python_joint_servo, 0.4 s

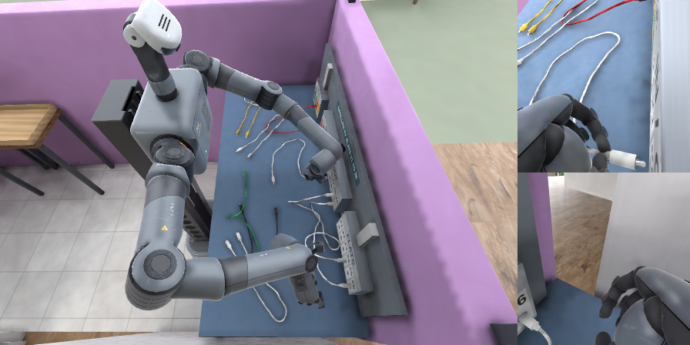R joints 76 104 -103 111 -130 55 -41, 485 -484 143, 40 11 -91, 9 -99 -8, 6, tips 18 30 107, 25 62 108, 6 44 75, -13 41 67. L joints 67 11 -67 51 -123 95 3, 568 -37 61, 38 -19 -91, 55 -74 39, 0, tips 15 -39 107, 25 -53 109, 6 -45 63, -14 -43 56. Torso joints 757. Base. Camera 334 -569 984, -3 53 -85, 100 -1 -4
right.servo_j([1.323, 1.819, -1.799, 1.941, -2.276, 0.955, -0.715])
right.gripper.move(0.006)
right.move_thumb(0.018, 0.030, 0.107)
right.move_index(0.025, 0.062, 0.108)
right.move_middle(0.006, 0.044, 0.075)
right.move_ring(-0.013, 0.041, 0.067)
left.servo_j([1.169, 0.188, -1.162, 0.892, -2.140, 1.658, 0.057])
left.gripper.move(0.000)
left.move_thumb(0.015, -0.039, 0.107)
left.move_index(0.025, -0.053, 0.109)
left.move_middle(0.006, -0.045, 0.063)
left.move_ring(-0.014, -0.043, 0.056)
torso.move(0.757)
base.move(0.000, 0.000, 0.000)

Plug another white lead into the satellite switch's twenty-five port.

right.servo_j([1.323, 1.818, -1.799, 1.940, -2.276, 0.955, -0.716])
right.move_thumb(0.017, 0.030, 0.108)
right.move_index(0.026, 0.062, 0.109)
right.move_ring(-0.013, 0.041, 0.066)
left.servo_j([1.182, 0.172, -1.158, 0.843, -2.140, 1.647, 0.030])
left.move_thumb(0.018, -0.046, 0.104)
left.move_index(0.024, -0.047, 0.105)
left.move_ring(-0.013, -0.042, 0.056)
